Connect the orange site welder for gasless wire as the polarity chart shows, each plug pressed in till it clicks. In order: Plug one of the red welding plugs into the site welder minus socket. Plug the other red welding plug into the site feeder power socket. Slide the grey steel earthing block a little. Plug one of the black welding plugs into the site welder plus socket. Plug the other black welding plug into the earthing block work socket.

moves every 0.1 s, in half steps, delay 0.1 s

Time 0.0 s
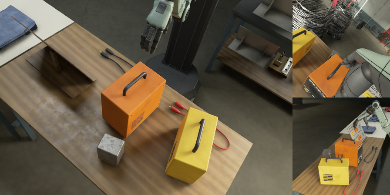C556 R534670442500600500453500412115t519487648i527625649m505626650r484626645e566683514

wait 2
Ri501500500m501500500r500488501
Ri502500500m502500500r500451492
Ri503500500m502500500r502429465
Rm502500500r503438437
Rr503470443
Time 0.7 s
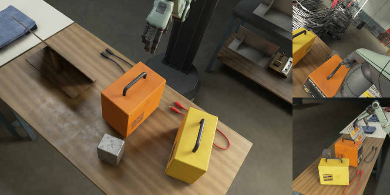C556 R534670442500600500453500412115t519487648i530625649m507626650r484564626e566683514

hold
Rr500500491
Rr500500498
B504500504
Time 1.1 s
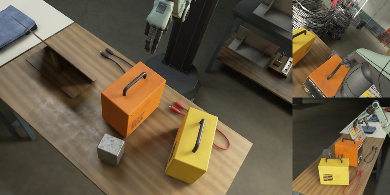C556 R534670442500600500453500412115t519487647i530625649m508626650r486548581e566683514

B515500514
B528501527
R499506489 B539501539
B547502545
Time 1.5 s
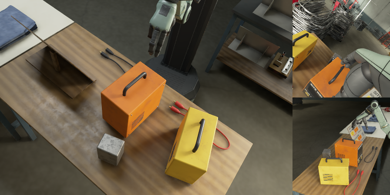C556 R538669434500600499457499410115t519487647i530625649m508626650r486548580e567683507

R501504493 B550502548
B547502545
B541502539
B530501529
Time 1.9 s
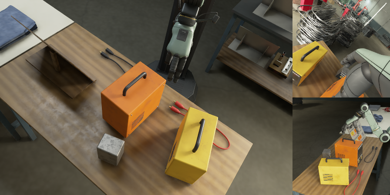C556 R554670404500600500470500405115t519487647i530625649m508626650r486548580e573683482

B516500515
R496496509
hold
hold
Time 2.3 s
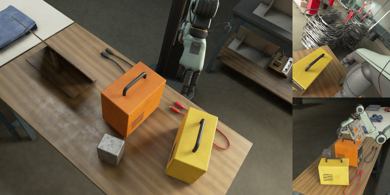C556 R561670394500600500475500403115t519487647i530625649m508626650r486548580e576683473

R501500498
hold
hold
hold
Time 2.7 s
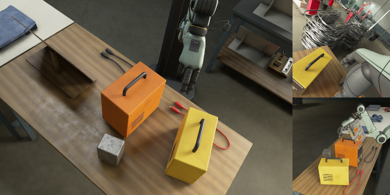C556 R562670395500600500475500403115t519487647i530625649m508626650r486548580e576683473

hold
R503514505501502506500t500503501i500494501m500497500
R508532506503504514500t500507501i500491501m500493500
R511548512505506521500t500510501i500488500m500490500
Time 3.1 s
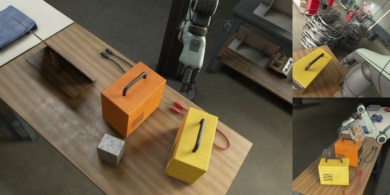C556 R562671395498600500475500403115t519487648i530624649m508625650r486548580e577684473

R515560519507508527500t500511500i500489500m500489500
R517576529507512527500t500510500i500490500m500489500
R517586535506514525500t500510500i500490500m500489500
R517590537505516521500t500511500i500489500m500489500
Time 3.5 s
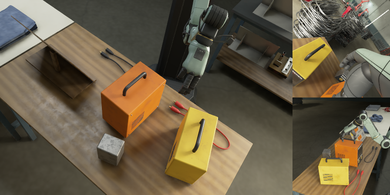C556 R564684400481598505469499405091t520500649i530609650m508612650r486548580e586694481

R518590539504516517500t500512500i500489500m500489500
R518590541503516514500t500511500i500489500m500489500
R519590543503516512500t500510500i500489500m500489500
R521588544503516512500t500510500i500489500m500489500
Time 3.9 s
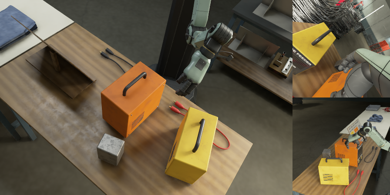C556 R567704408469594511457497410065t520514649i530595650m508599650r486548580e594706496

R521588542505514511500t500509500i500495500m500489500
R522590538505514511500t500508500i500496500m500495500
R525590535503514512500t500503500m500496500
R530592528503512512500t500503500
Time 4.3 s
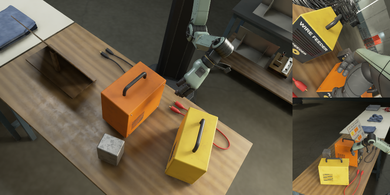C556 R572726419462591519446495416041t520525649i530586650m508586650r486548580e599714513

R532592521503510512500t500502499i500497499m500497499r500500499
R532588515503508512500t500501500i501500500m501500500
R532582513502506510500t500501500
R525566508502506508500m500501500
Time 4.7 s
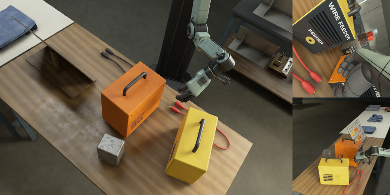C556 R578743423456587523441492420037t520527648i530583650m508584649r486548579e601716518

R518548508501504506500r500500501
R509524504
hold
R500500500
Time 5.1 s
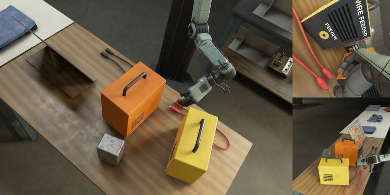C556 R582754425452584526439489421038t520528649i531585650m508585649r486548580e603716519

hold
R500504500
R499522502501502498500
R497542503501504498500
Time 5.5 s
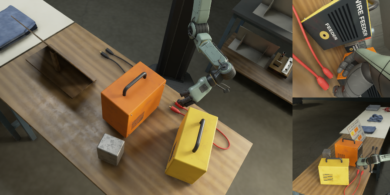C556 R582755425453584525439490421038t520528649i531585650m508585649r486548580e603716519

R497552503500504500500
R499554502500504500500
R501546504
R501536506
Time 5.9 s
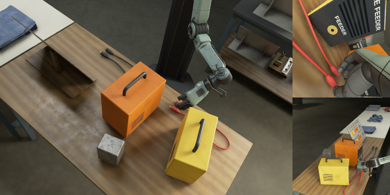C556 R581765426454584528437491423038t520528649i531585650m508585649r486548580e603716519

R507524513
R515512519i500501500
R515508519
R513510518
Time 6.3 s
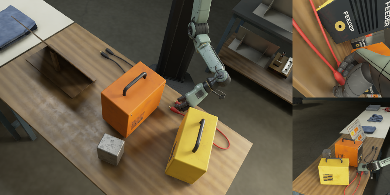C556 R583771428454585527437490423039t520528649i531586650m508585649r486548580e603717521

R509510510
R503510505i500496499
Rt501498500i500495499
Ri500494500m500499501
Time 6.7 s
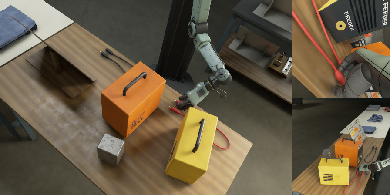C556 R585771430454585527437489423039t518529648i530588650m508585649r486548580e603717522

Rt502500500i500498500m500500501
Rt502506499i500497499m500498499r500500498
R499504502t502516497i500492498m500493497r500500496
R496500499t503526493i499486497m500488495
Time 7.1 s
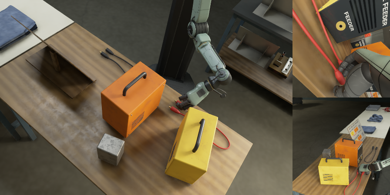C556 R585771430454585527437490423036t519531648i530588650m508584650r486548579e603717522

R495498497t503525492i499486497m500488496r500500496
R497498497t502518494i499488498m500490498r500500497
Rt501510497i500492499m500494499r500500497
Rt501508498r500501497
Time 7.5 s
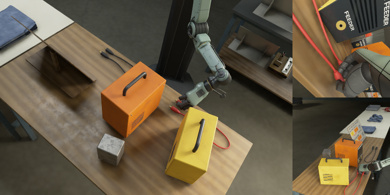C556 R584771429454585527437491423015t520545645i530580649m508577647r486549575e603717522

Rt501511497i499491498m499493498r500501497
Rr500501497
hold
Rt502514496m500493498r500501497
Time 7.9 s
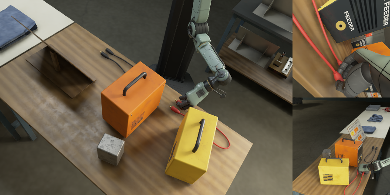C556 R584771429454585527437491423015t520543646i530579649m508576648r486550571e603717522

hold
hold
Ri499491498m500492497r500501499
hold
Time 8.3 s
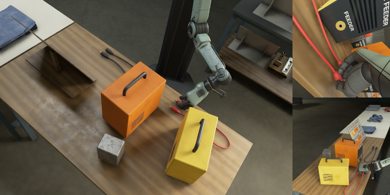C556 R584770429454585527437491423015t520543647i530579649m508576648r486551568e603717522

hold
Rt502517494i499489497m499490497
Rt502520492i499488497m499489496
R500500500t503523491i499487496m499488495
R501486498
R503466495t503521492m500489496
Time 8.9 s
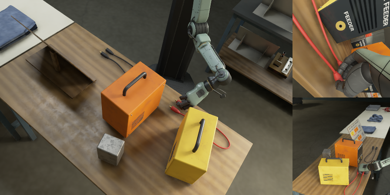C556 R584770429454585528437491423014t520544647i530579650m508575649r486551568e603717522

R499450496502494500500t502515495i499491498m500492497r500501499
R494446499507486496500
R485462508511478495500t502517494i499490497m499491496
R477484514513472495500t502520493i499488497m499489496
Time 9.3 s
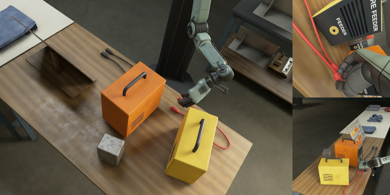C556 R584761429454585527441493420015t520543647i530579650m508576649r486552567e602717523

R471496517515468494500t503523491i498487496m499488495
R469498518515466494500t503524490i498486496
R472498519513468495500t503525490i498485495m500486494
R472498519513468495500
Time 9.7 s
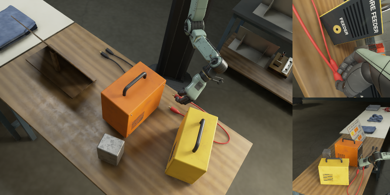C556 R577759432451584525464507407014t520544647i530579650m507575649r486552567e597720532

R472498521513466495500
R472498521513466495500
R472498521511468495500
R472498521511468495500
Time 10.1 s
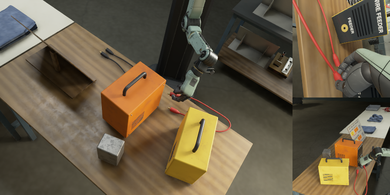C556 R572758436449583521487516402014t520544647i531578650m509575649r486552567e595721538

R471500524511466495500
R471500524511466495500
R471500526511466495500
R471500526511466495500
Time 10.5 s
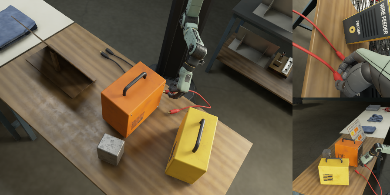C556 R565758441447584513516525405014t520544647i531578650m509575649r486552567e594721545

R471500526509466496500
R471500526509466496500
R472500528509466496500
R472500528509466496500
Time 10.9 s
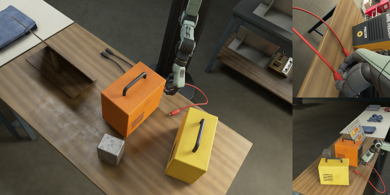C556 R559758446448585506539530413014t520544647i531578650m509575649r486552567e594721547

R472502528508466498500
R470502528507464496500
R470502528507464496500
R470502528507466496500
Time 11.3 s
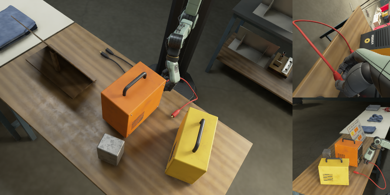C556 R552759453450587495564533431014t520544647i531578650m509575649r486552567e593721547

R469504524507468496500
R465502515505470497500
R466500496503480497500
R470500481
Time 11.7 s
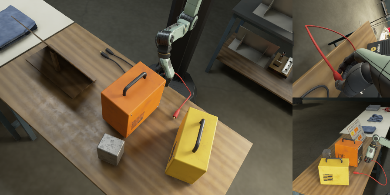C556 R545759457455588487580533450014t521544647i531578650m509575649r486552567e590721543

R481500482
hold
R500498500500500502500
hold
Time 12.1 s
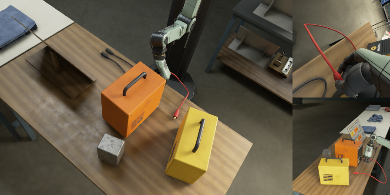C556 R542760454455588487580533451014t521544647i531578650m509575649r486552567e588721540

hold
R495500503497500503500
R487500507491502506500
R483500508489504507500
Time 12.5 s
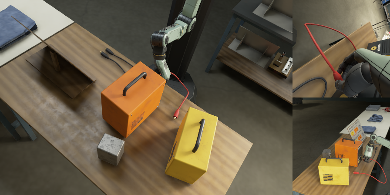C556 R541759454453587485580534450014t521544647i531578650m509575649r486552567e589721542

R483500508489504507500
R483500508488504509500
R485500506490502509500
R485500499493502506500
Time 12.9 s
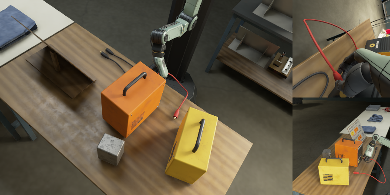C556 R538759456448583480576534445014t521544647i531578650m509575649r486552567e591721546

R485498491
R489500488
R491500490
R494498491
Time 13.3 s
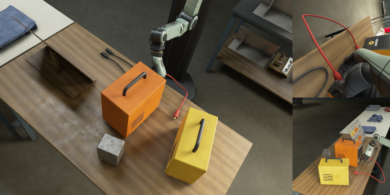C556 R534759454446581478575534443014t521544647i531578650m509575649r486552567e591721545

R494498493t504525490i498486496m499485493
hold
hold
hold
